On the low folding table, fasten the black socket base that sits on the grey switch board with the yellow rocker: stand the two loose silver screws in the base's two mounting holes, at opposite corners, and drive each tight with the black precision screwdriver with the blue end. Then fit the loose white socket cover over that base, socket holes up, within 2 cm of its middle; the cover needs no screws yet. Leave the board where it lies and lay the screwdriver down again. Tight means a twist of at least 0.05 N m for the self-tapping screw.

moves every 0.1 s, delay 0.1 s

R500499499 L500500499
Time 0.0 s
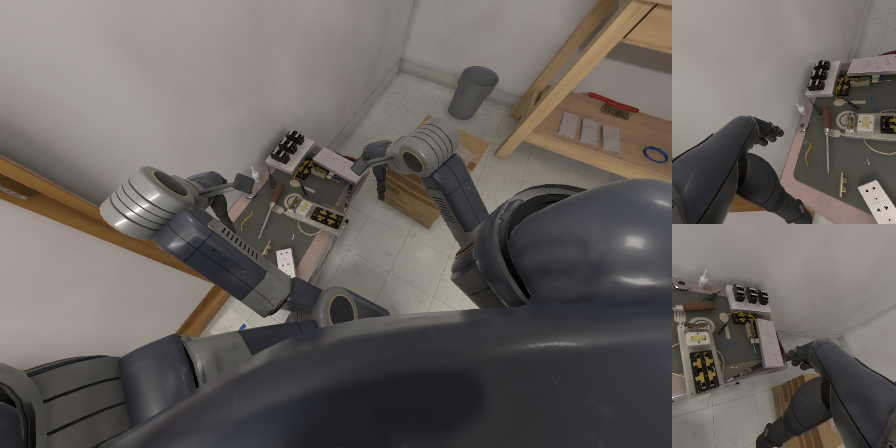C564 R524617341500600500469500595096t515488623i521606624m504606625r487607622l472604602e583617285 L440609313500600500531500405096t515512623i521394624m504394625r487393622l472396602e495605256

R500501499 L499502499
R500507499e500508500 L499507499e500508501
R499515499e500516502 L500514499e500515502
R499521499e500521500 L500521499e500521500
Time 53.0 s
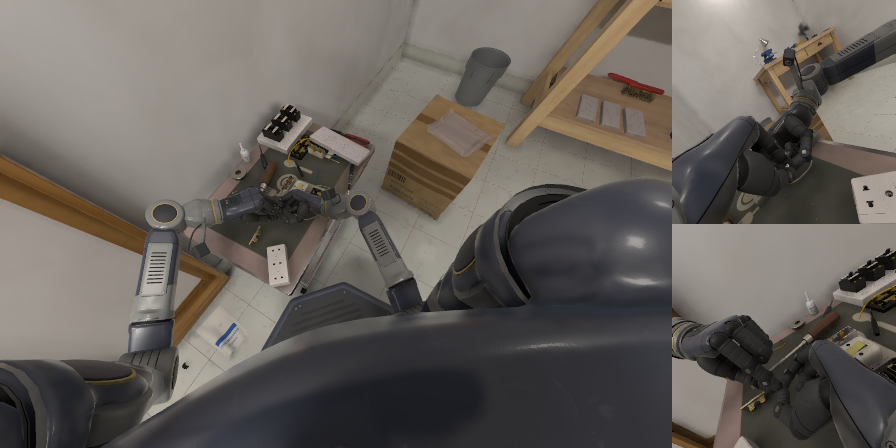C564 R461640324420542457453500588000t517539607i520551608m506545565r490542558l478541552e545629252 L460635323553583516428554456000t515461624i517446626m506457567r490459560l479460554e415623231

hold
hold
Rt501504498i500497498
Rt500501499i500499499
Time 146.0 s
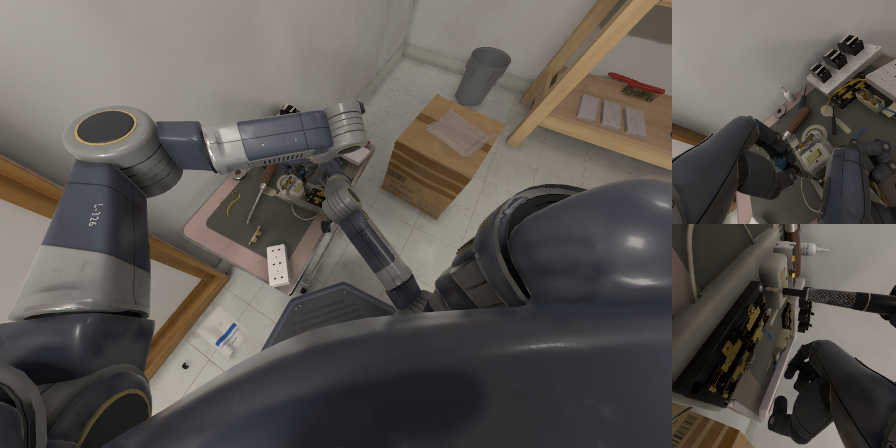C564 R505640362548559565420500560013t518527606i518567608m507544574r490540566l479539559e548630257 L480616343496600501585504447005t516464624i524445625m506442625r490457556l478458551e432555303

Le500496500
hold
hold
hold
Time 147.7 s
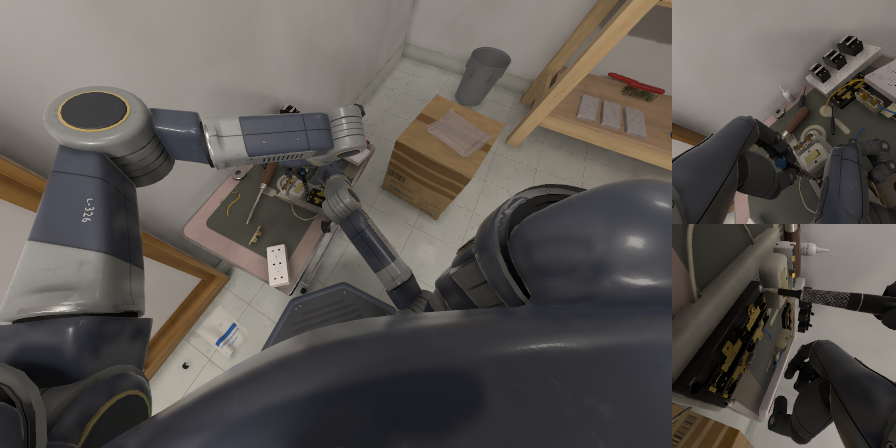C564 R505640362548559565420500560013t518527606i518567608m507544574r490540566l479539559e548630257 L480617344496600502585504447005t516464624i524445625m506442625r490457556l478458551e434551303

L500500499
hold
L500500499
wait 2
L500501499
L500501499501504499500
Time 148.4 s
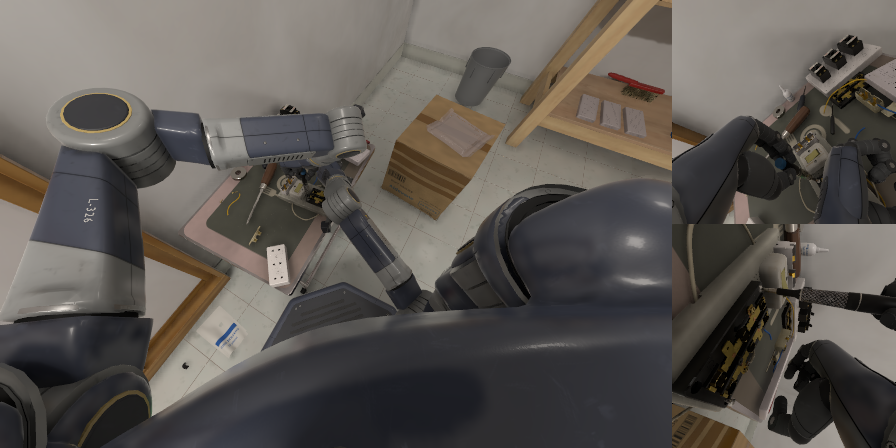C564 R505640362548559565420500560013t518527606i518567608m507544574r490540566l479539559e548630257 L480618344496600502585505447005t515463624i524445625m506442625r490457556l478458551e434552303

L500501499501523499500t500488496
L499501499500543500500t500487496i498505499m500508497e461487489
L499501498500552500500t500485495i498506498m500509496
L499501497500555500500i498508497e450487478
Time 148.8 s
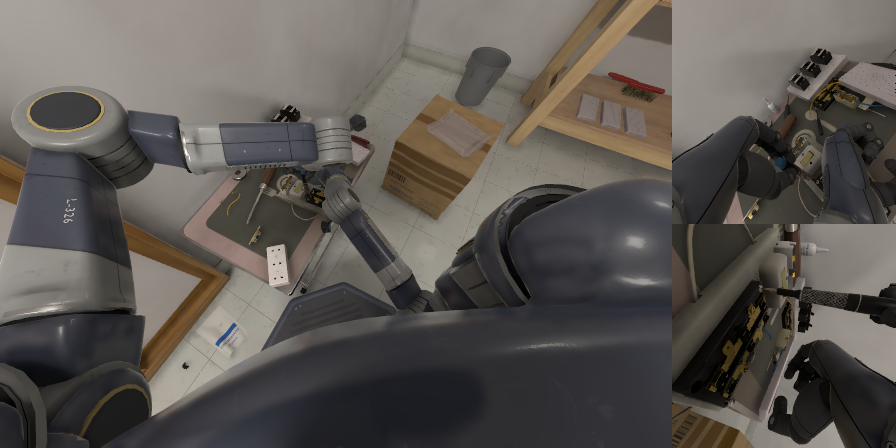C564 R505640362548559565420500560013t518527606i518567608m507544574r490540566l479539559e547630257 L480617344498600504555504417005t516463624i524444625m506442625r490457556l478458551e420547299

L499502497500555500500
L499502497500554500500e453493471
L499502498500546499500
L499502498500536499500e482485483
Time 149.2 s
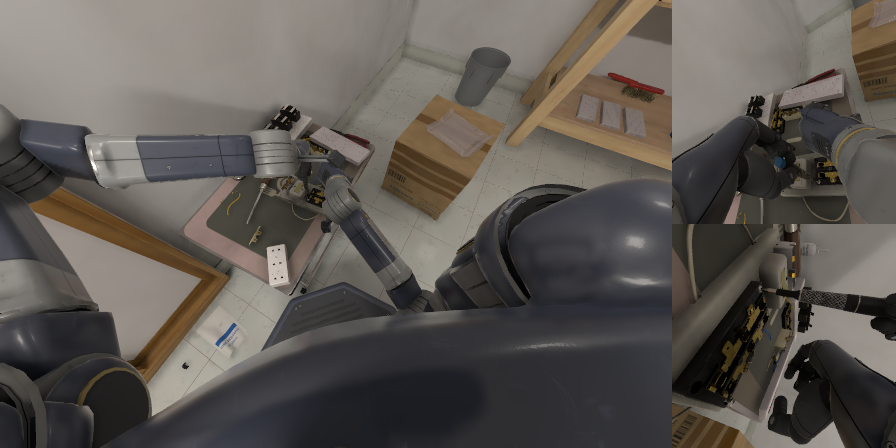C564 R505640362548559565420500560013t518527606i518567608m507544574r490540566l479539559e548630257 L480618343500600504478504402005t516463624i524445625m506442625r490457556l478458551e402544289

L499502499500532500500
L499502499500530500500
L498501500500528499500
L498501500500527499500
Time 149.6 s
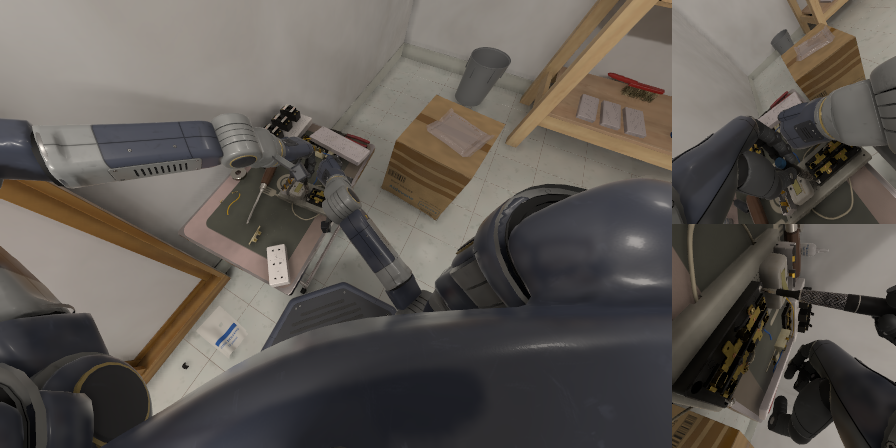C564 R505640362548559565420500560013t518527606i518567608m507544574r490540566l479539559e548630257 L480618343502600503436504423005t516463624i524445625m506442625r490457556l478458551e398540285

L499501500500526500500e489544497
L500501500500528500500e492557497
L500501500500534500500t498485494e504565501
L500501499500539500500e517560507
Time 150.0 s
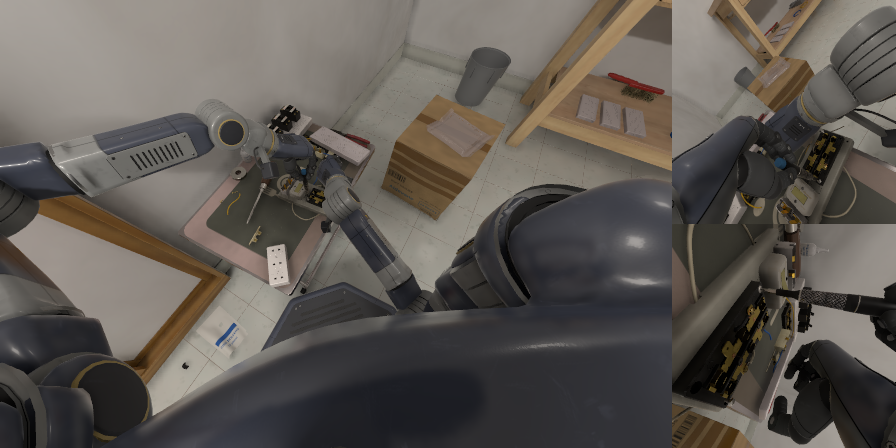C564 R505640362548559565420500560013t518527606i518567608m507544574r490540566l479539559e548629257 L480618343503600502411504455005t516463624i524445625m506442625r490457556l478458551e395562284

L500502499500545500500
L499502499500550500500
L500501499500540499500
L501501499500519499500
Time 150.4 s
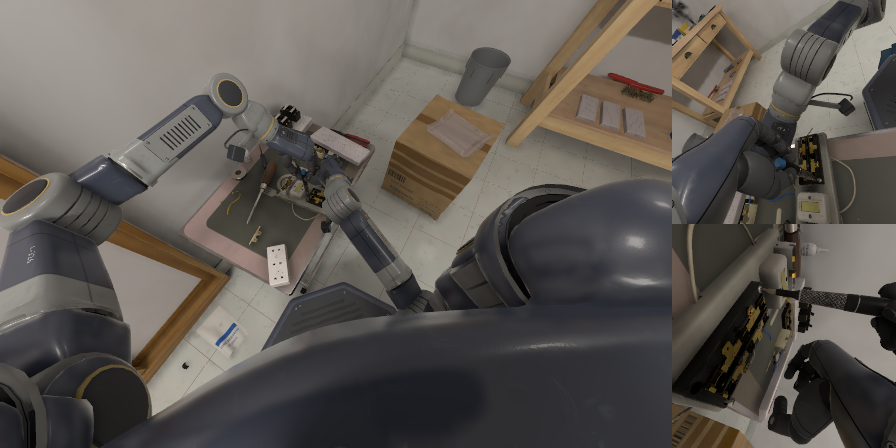C564 R505640362548559565420500560013t518527606i518567608m507544574r490540566l479539559e548630257 L479618343504600499402504520005t516463624i524445625m506442625r490457556l478458551e408571292

hold
hold
L500500500
L500499500
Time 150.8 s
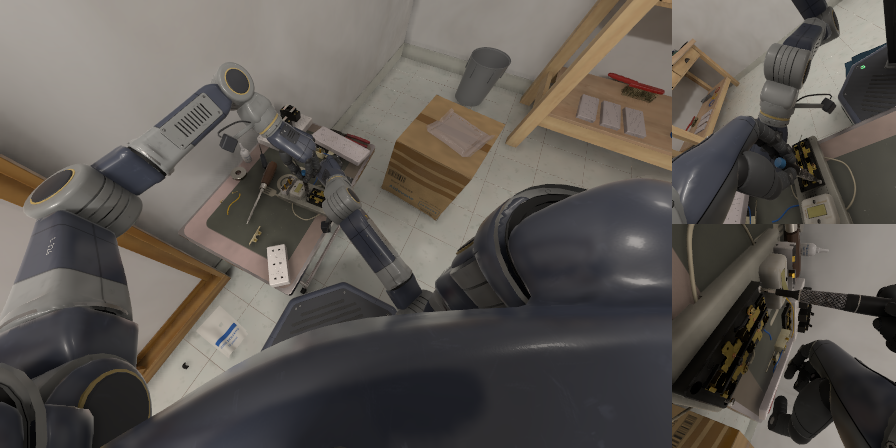C564 R505640362548559565420500560013t518527606i518567608m507544574r490540566l479539559e548630257 L479618343505600499404505529005t516463624i524445625m506442625r490457556l478458551e409571293

L500499500500496501500
L500499500500477501500t497490497i499504499m500506498
L500499499500458500500m500507497e467503476
L500499498500454500500t499489497
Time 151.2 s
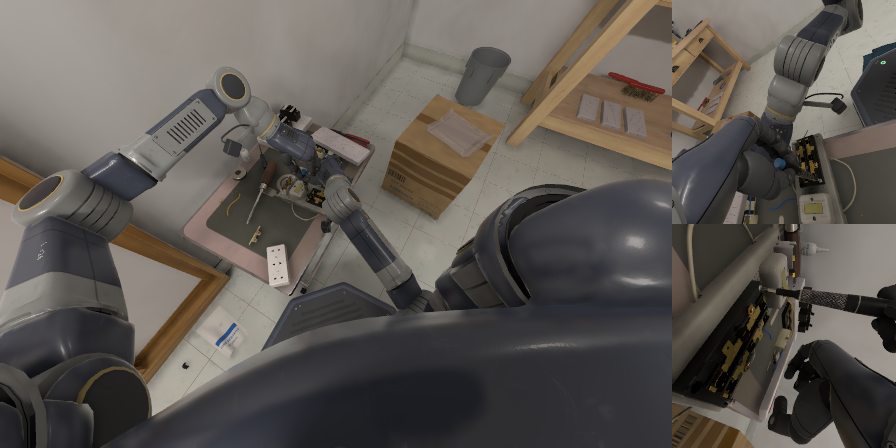C564 R505640362548559565420500560013t518527606i518567608m507544574r490540566l479539559e548630257 L479618343504600500400504496005t513464624i523446625m506441626r490457556l478458551e402572287

L500499499500457500500t501487496m500509496e475490481
L501499500501460500500t503484494i499504498m499511495
L501500499501463500500
L501500498500465499500t503484494
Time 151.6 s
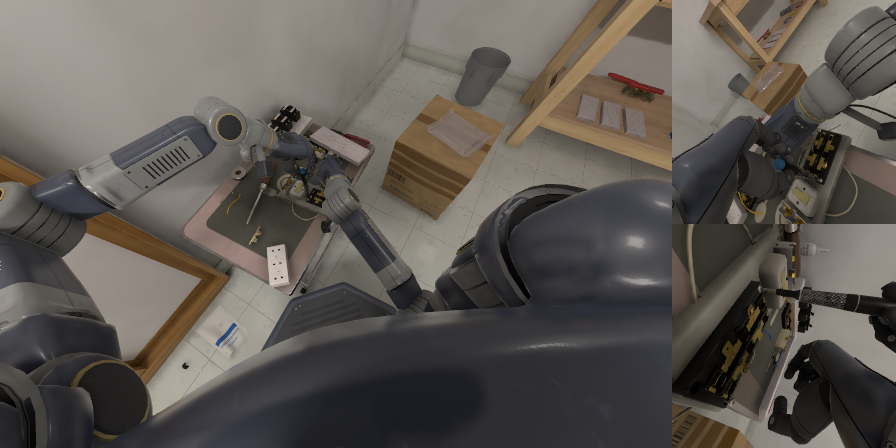C564 R505640362548559565420500560013t518527606i518567608m507544574r490540566l479539559e548630257 L479618343503600503420504440004t512463624i523446625m506441626r490457556l478458551e394566281

L501499499500465499500t503485495e503493504
L501499500500463500500
L501500500500461500500
L500499500500458500500
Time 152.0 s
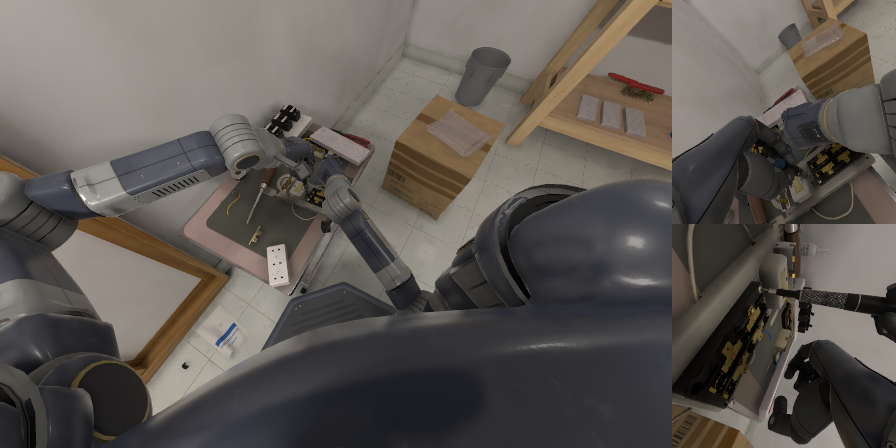C564 R505640362548559565420500560013t518527606i518567608m507544574r490540566l479539559e548630257 L480618343502600504464504407004t513463624i523446625m506441626r490457556l478458551e397565285

L500499500500452500500e535505526
L500500501500447501500
L500500501500445501500t504485495e554505530
L500499500500445501500
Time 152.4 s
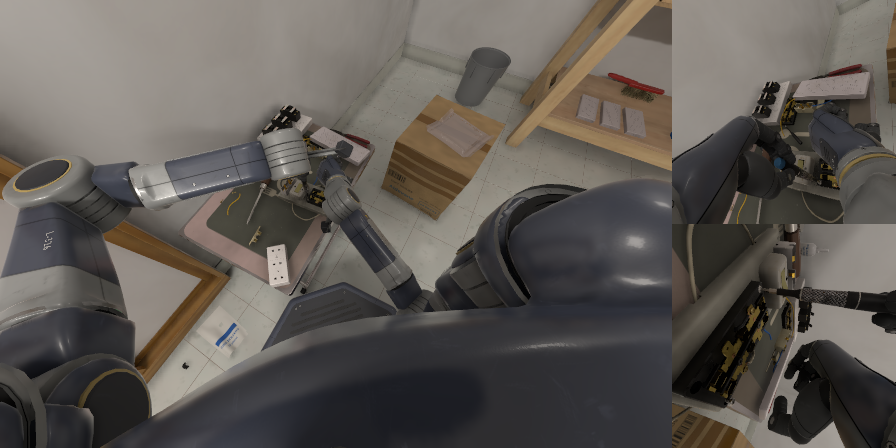C564 R505640362548559565420500560013t518527606i518567608m507544574r490540566l479539559e548630257 L479618344499600504539504408005t514463624i523446625m506441626r490457556l478458551e414568296

L500499499499445501500e555499521
L500501498499456501500e543490515
L500499498500477501500
hold
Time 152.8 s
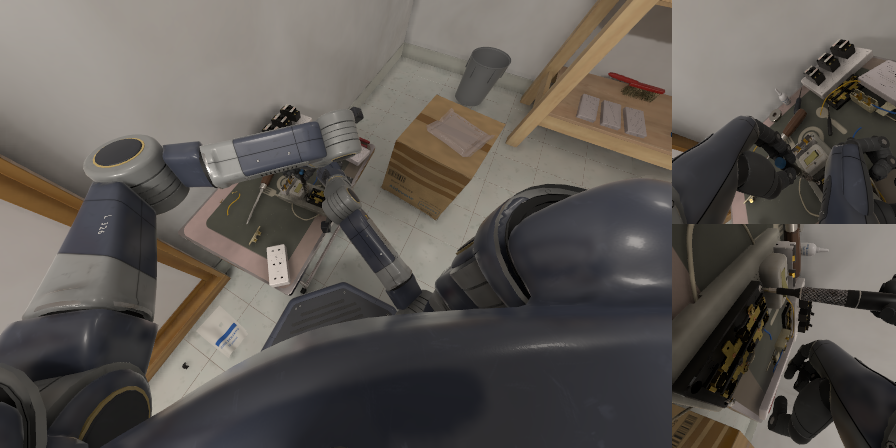C564 R505640362548559565420500560013t518527606i518567608m507544574r490540566l479539559e548630257 L479617344497600503584505446005t515463624i524445625m506442625r490457556l478458551e431566302

Lt501488496m500509496
Lt501490497i499504499m500508496
L500500499e501496501
L500502499e500494501
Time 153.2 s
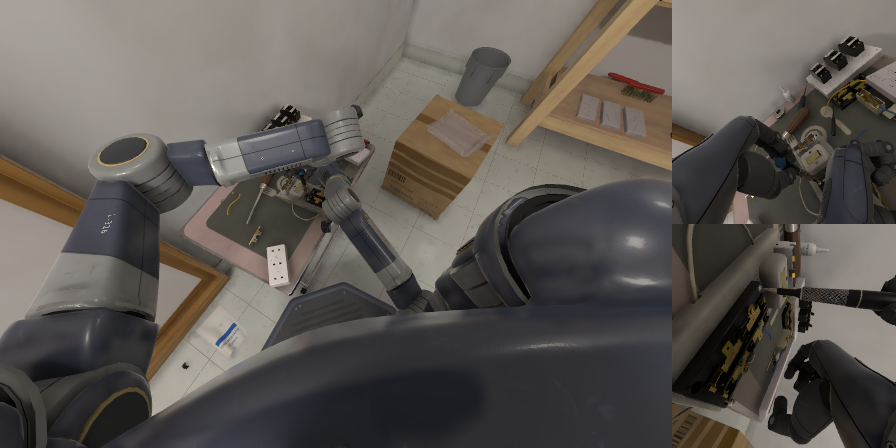C564 R505640362548559565420500560013t518527606i518567608m507544574r490540566l479539559e548630257 L479618344496600503585505447005t515463624i524445625m506442625r490457556l478458551e431565302

L500502500500511500500e493488500
L500502500499532500500t501488496i499505498e471483494
L499502499499548500500t500487495m500509496
L499502497500553500500t500485495i498507498
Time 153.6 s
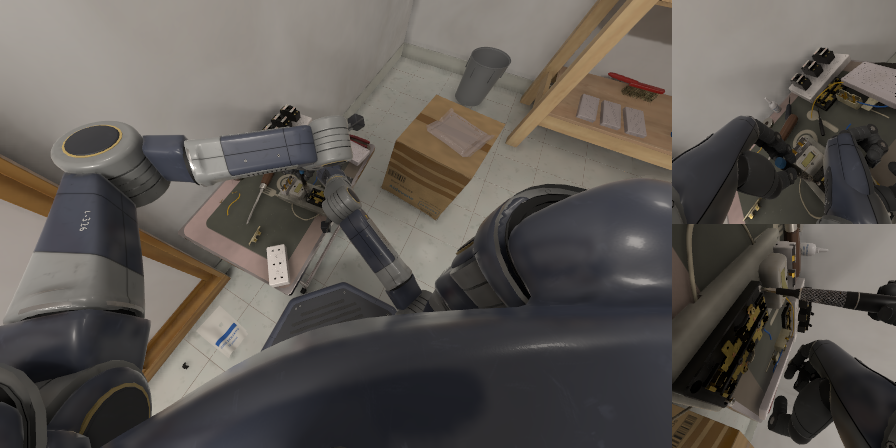C564 R505640362548559565420500560013t518527606i518567608m507544574r490540566l479539559e548630257 L479618344498600504556504417005t517463624i524444625m506442625r490457556l478458551e420560300

L500502497500555500500i498508497m500509496
L501502498500555500500t499486495e449497470
L500502498500551500500
L499502498500545500500e471495477
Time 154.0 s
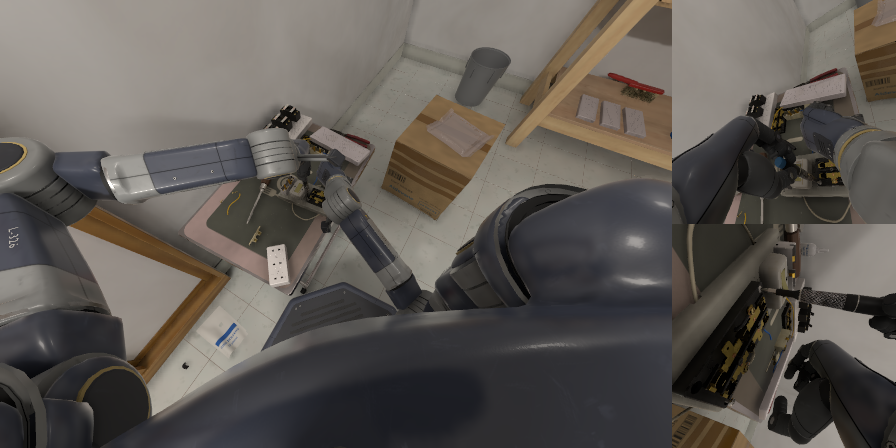C564 R505640362548559565420500560013t518527606i518567608m507544574r490540566l479539559e548630257 L480618344500600504480504402004t517463624i524445625m506442625r490457556l478458551e400558289

L499502498500539499500
L499502499500536499500
L499502499500534500500t498485494
L499502500500533500500
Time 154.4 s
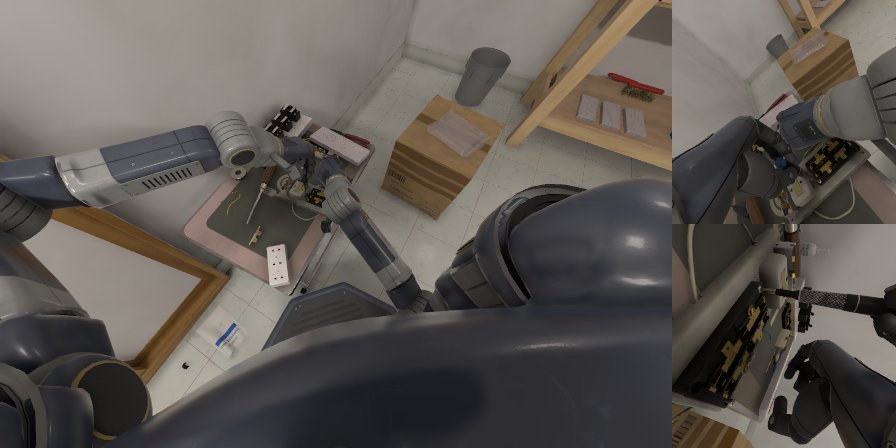C564 R505640362548559565420500560013t518527606i518567608m507544574r490540566l479539559e548630257 L480618343502600503431504427004t517463624i524445625m506442625r490457556l478458551e394556283

L499502500500533499500
L500501500500535499500e508540502
Re500500500 L501501499500539500500e519548507
L500502499500543500500
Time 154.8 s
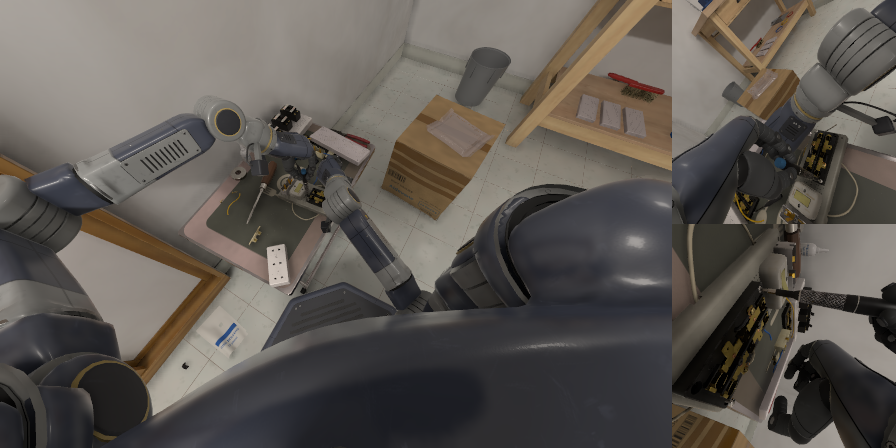C564 R505640362548559565420500560013t518527606i518567608m507544574r490540566l479539559e548630257 L480618344504600502404504472004t517463624i524445625m506442625r490457556l478458551e398571284

L499502499499549500500
L500501498499545500500
L501501498500525499500t497485494
L500501499500508500500
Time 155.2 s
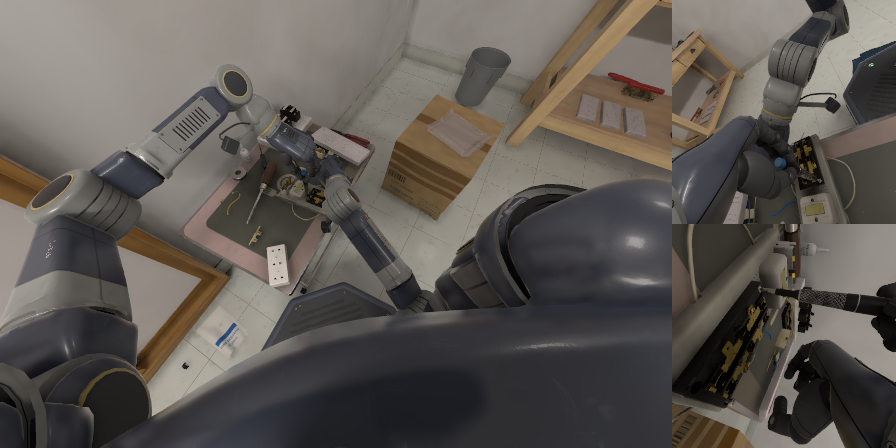C564 R505640362548559565420500560013t518527606i518567608m507544574r490540566l479539559e548630257 L479618343505600499404505528004t516463624i524445625m506442625r490457556l478458551e409573292

hold
hold
L500500499
L500498499500497500500
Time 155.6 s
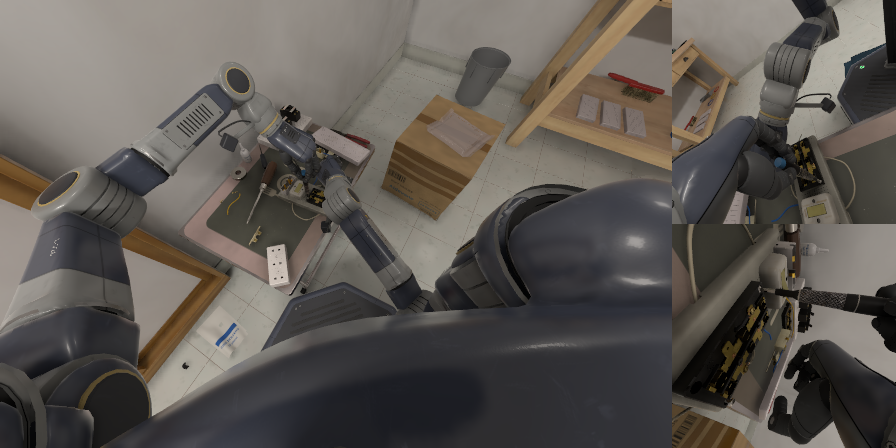C564 R505640362548559565420500560013t518527606i518567608m507544574r490540566l479539559e548630257 L479618343504600498404505529004t516463624i524445625m506442625r490457556l478458551e410573293

L500499499500477500500e480504486
L500499499500458501500t498488496i499505498m500508497
L500499498501453500500t500487495m500509496e466498474
L501499499501456500500t501485495m500510496
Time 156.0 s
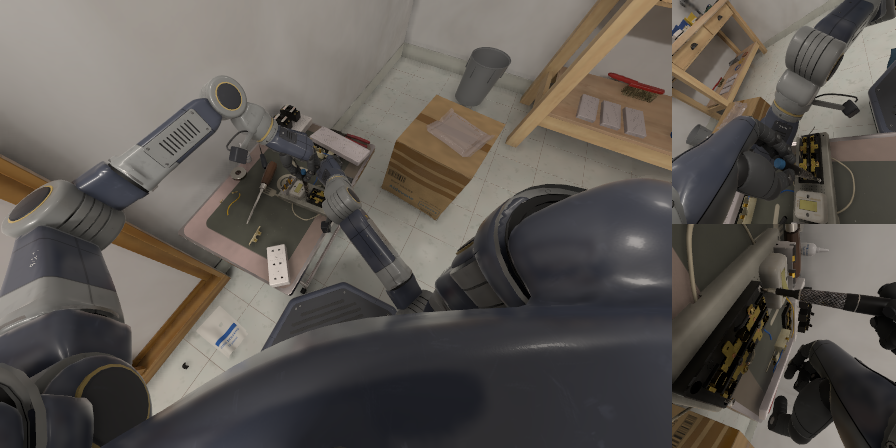C564 R505640362548559565420500560013t518527606i518567608m507544574r490540566l479539559e548630257 L479618343504600501402504479005t513463624i524446625m506441625r490457556l478458551e399573284

L501499499500459500500
L501499499500461499500e490493492
L501499498500462499500
L502500498500462500500
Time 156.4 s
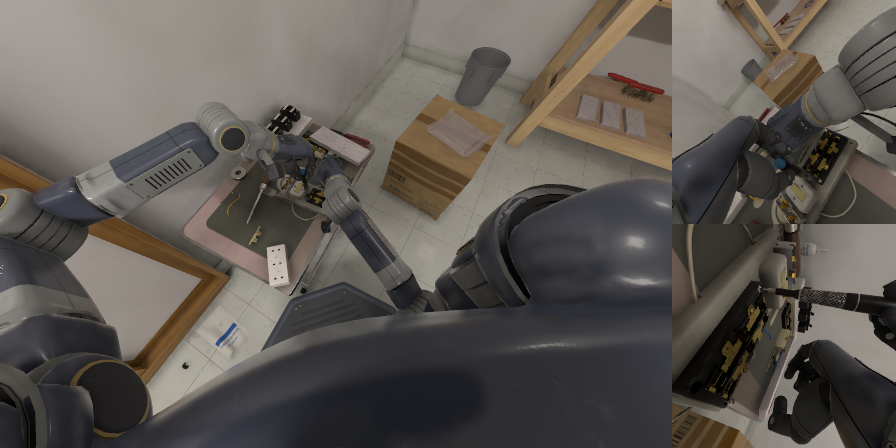C564 R505640362548559565420500560013t518527606i518567608m507544574r490540566l479539559e548630257 L480618343503600502431504427005t513463624i524446625m507441626r490457556l478458551e394569281

L502500499500461501500t503485494
L501499500501459500500
L501499501501454500500
L501499501500449500500e540505529
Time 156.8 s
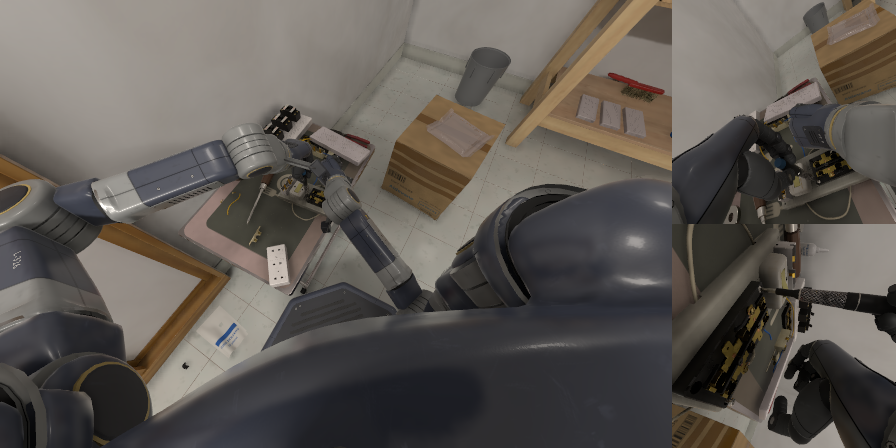C564 R505640362548559565420500560013t518527606i518567608m507544574r490540566l479539559e548630257 L480618343501600505487505401005t514463623i524446625m507441626r490457556l478458551e402571287

L501500500499446501500
L500500500499445501500e555505528
L501500500500445501500
L501500499499447501500t503485495i498505498m499511495e552493519
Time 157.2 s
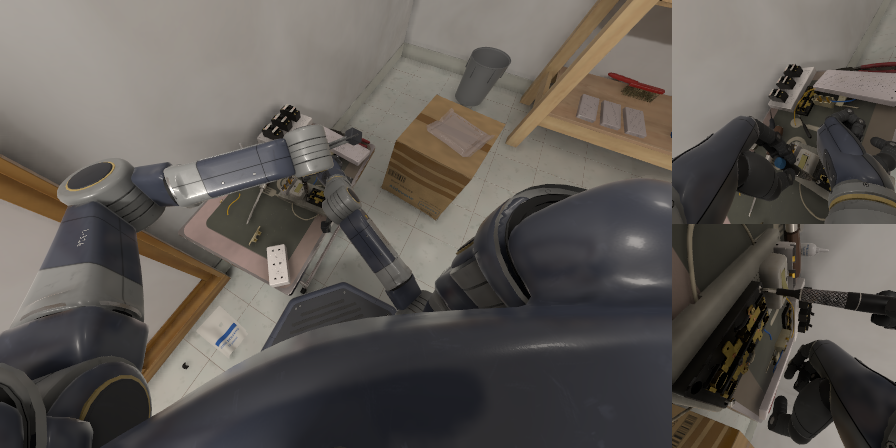C564 R505640362548559565420500560013t518527606i518567608m507544574r490540566l479539559e548630257 L480617344498600504563505423005t514463623i524446625m507441626r490457556l478458551e423573298

L500500498499464501500e534485513
hold
L500500498499497500500t503486496i499504499m499510496
Lt503489497i499503499m499508496
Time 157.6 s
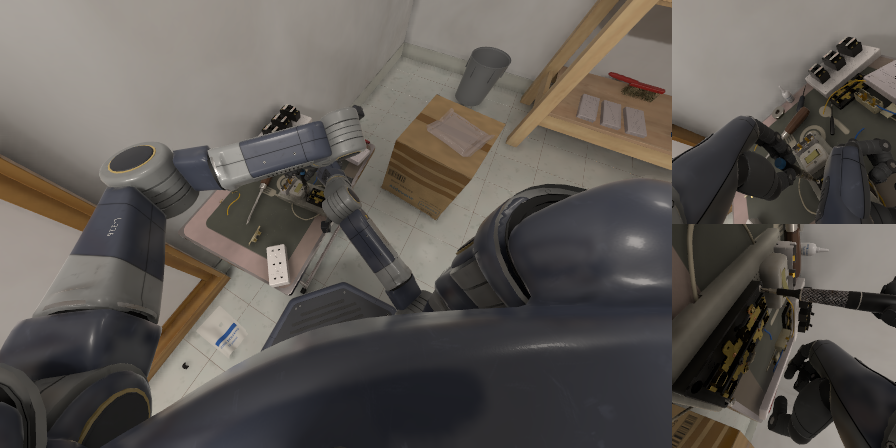C564 R505640362548559565420500560013t518527606i518567608m507544574r490540566l479539559e548630257 L480617343496600503585504447005t515463624i523446625m507441625r490457556l478458551e432570302

hold
L500500499t501489496
L500502500500502500500e498493501
L500502500500519500500e484484499
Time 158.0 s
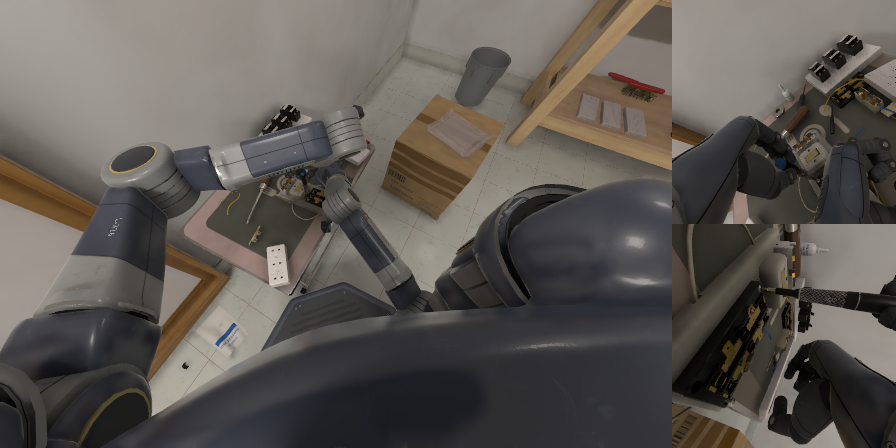C564 R505639362548559565420500560013t518527606i518567608m507544574r490540566l479539559e547630257 L480618344497600503584504446005t516463624i524445625m506442625r490457556l478458551e432568302

L499501499500540500500t500488496i499505498m500508497
L498502497500551500500t500486495i499506498m500509496
L499502497500554500500t500485494i498507497
L500502498499555500500e446495472
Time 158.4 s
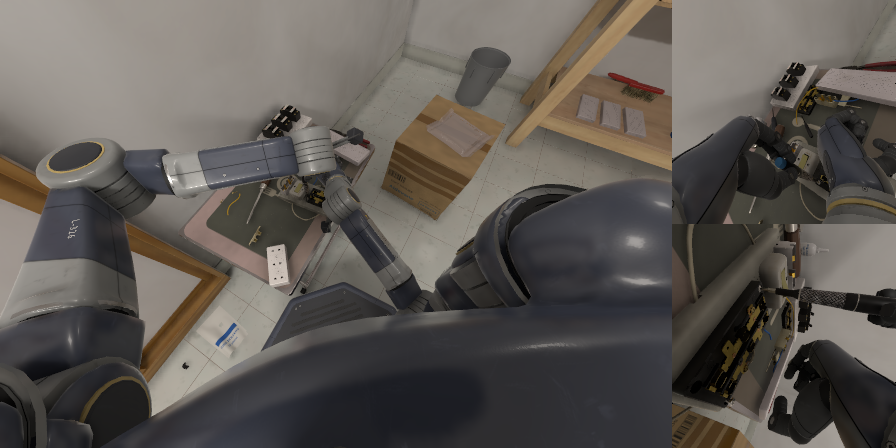C564 R505640362548559565420500560013t518527606i518567608m507544574r490540566l479539559e548630257 L480618344499600504530505405005t517463624i524445625m506443625r490457556l478458551e413564296

L499502498499554500500
L499502498500549499500t498485495e462495472
L499502498500543499500
L498502499500538499500
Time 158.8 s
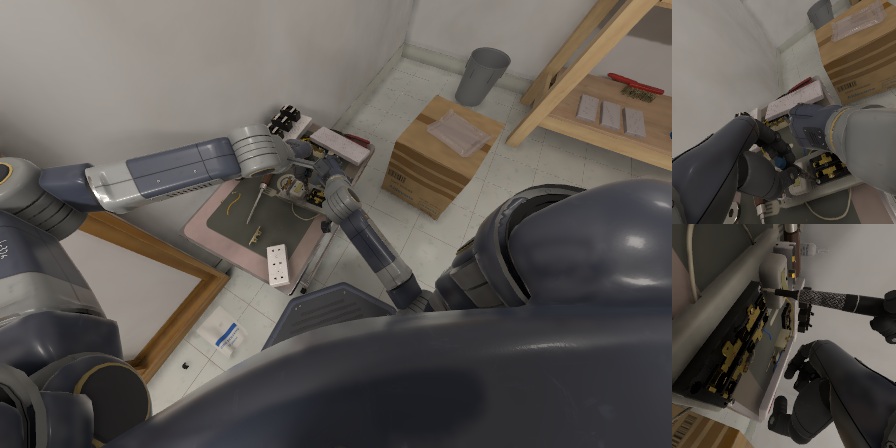C564 R505640362548559565420500560013t518527606i518567608m507544574r490540566l479539559e548630257 L480618343501600503458504409005t517463624i523444625m506443624r490457556l478458551e397561285

L499502499500536499500
L499502500500534500500
L498502501500533500500
L499501500500534499500t497485495m500508497
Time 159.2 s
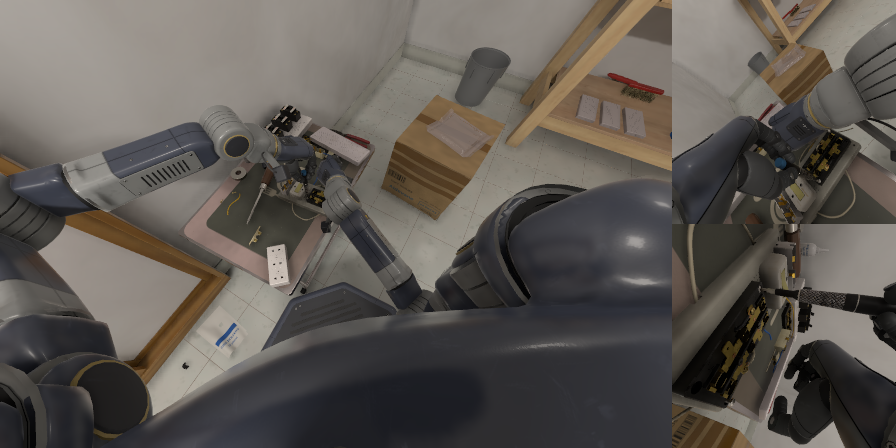C564 R505640362548559565420500560013t518527606i518567608m507544574r490540566l479539559e548630257 L479618343503600502419503442005t517463624i523444625m506443624r490457556l478458551e394563282

L500501500500537499500e513530506
L500501499500540500500e522532512
L500502499499545500500
L500502499499549500500t496485494i499507498
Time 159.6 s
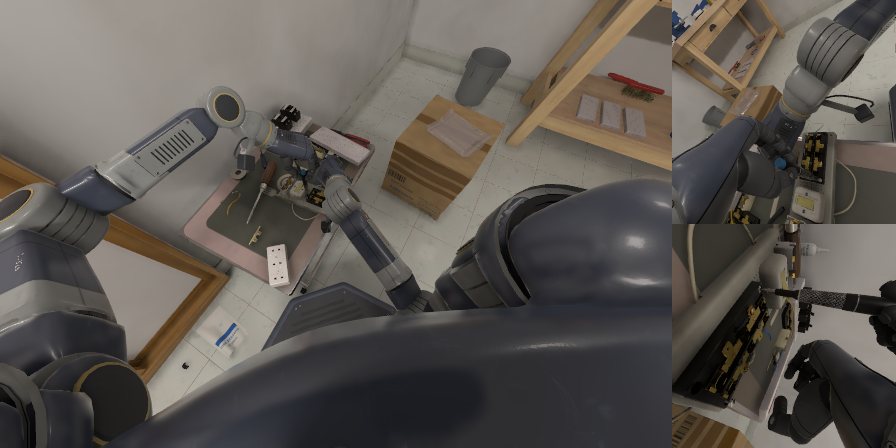C564 R505640362548559565420500560013t518527606i518567608m507544574r490540566l479539559e548630257 L479618343504600500400504498005t517463624i523444625m506443625r490457556l478458551e402573287

L501501499500536499500
L501501499500515499500
hold
hold
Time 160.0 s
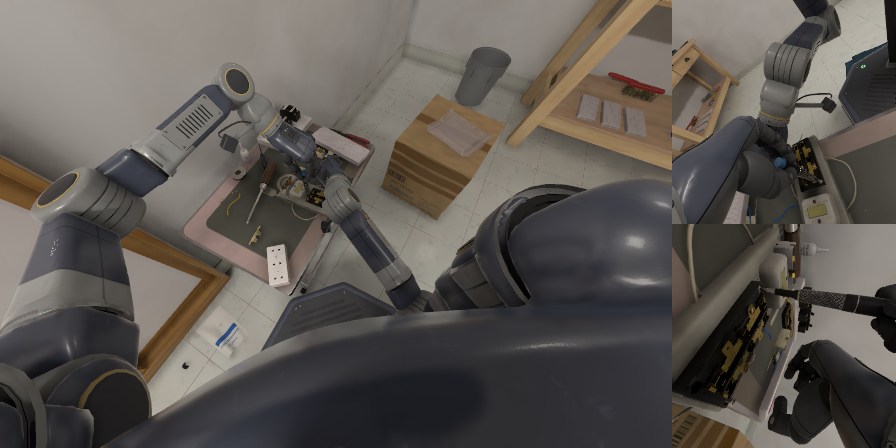C564 R505640362548559565420500560013t518527606i518567608m507544574r490540566l479539559e548630257 L480618343505600499404505529005t516463624i524445625m506442625r490457556l478458551e410573292

hold
L500500499
L500499499500497501500e497496499
L500499499500478501500e481500488
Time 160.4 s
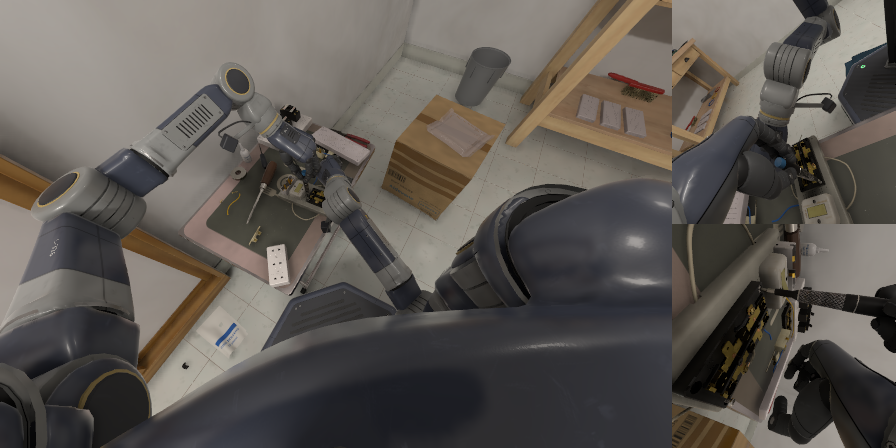C564 R505640362548559565420500560013t518527606i518567608m507544574r490540566l479539559e548630257 L480618343504600499404504527005t516463624i524445625m506442625r490457556l478458551e409572292

Re499500500 L500499500500458500500
L500499499500453500500
L500499499500455500500i499505498m499511495
L500499500501458500500e481484487
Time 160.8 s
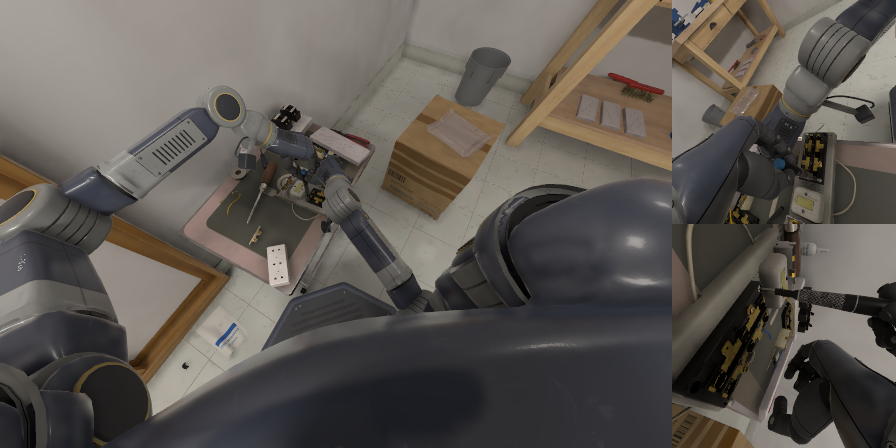C564 R505640362548559565420500560013t518527606i518567608m507544574r490540566l479539559e548630257 L479618343503600501407503463004t512463624i524447625m506441626r490457556l478458551e397572283

L500500499501462499500e489486493
L501500499500464499500
L501499499499464500500t502485495
L501499499500462500500
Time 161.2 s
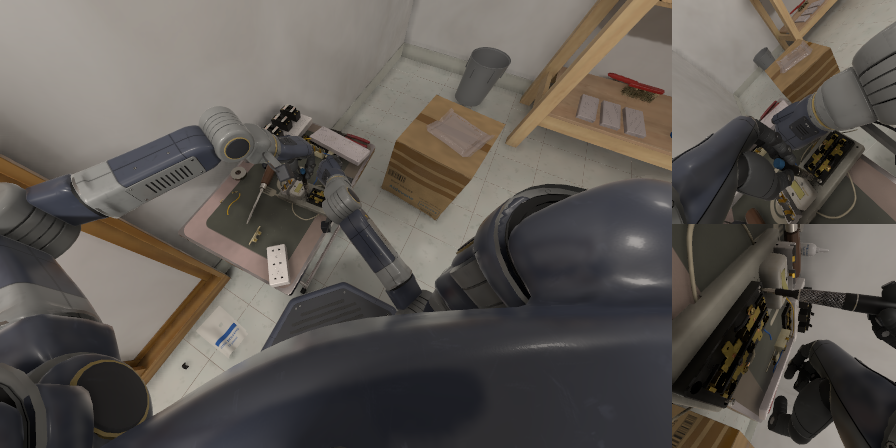C564 R505640362548559565420500560013t518527606i518567608m507544574r490540566l479539559e548630257 L479618343502600503441504419004t512463624i524447625m506441626r490457556l478458551e394566282

L501500500501461500500
L500500500500457500500
L500499500500450500500t503485495
L500499500500446501500e546506530
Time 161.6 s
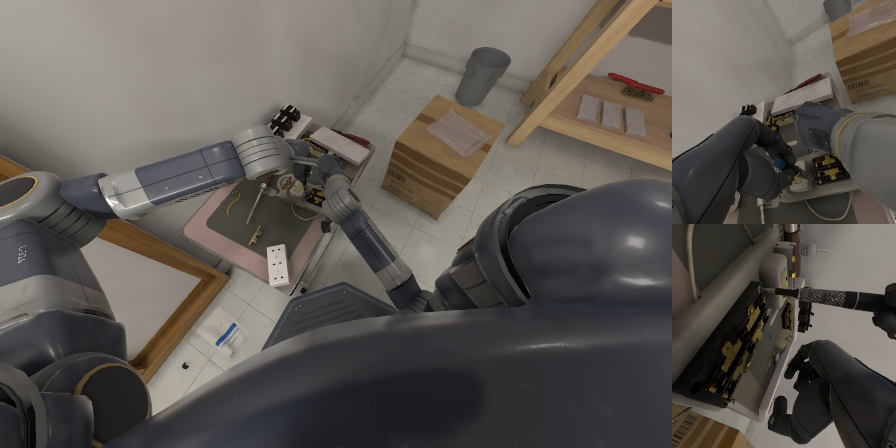C564 R505640362548559565420500560013t518527606i518567608m507544574r490540566l479539559e548630257 L479618343501600504503504400004t513463624i524447625m506441626r490457556l478458551e405570290

L500499500500445501500
L500500500500445501500e555505524
L500501498499446501500e552495520
L500500498499460501500t503485494m500511494e538488514
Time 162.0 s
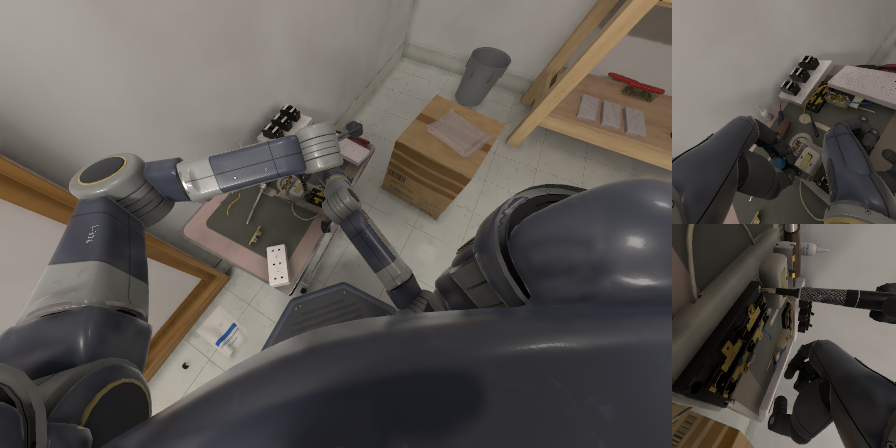C564 R505640362548559565420500560013t518527606i518567608m507544574r490540566l479539559e548630257 L479618344497600504575504434004t513463624i524447625m506441625r490457556l478458551e427570300

L500499498499482501500
hold
L499499499499499500500
L500500499
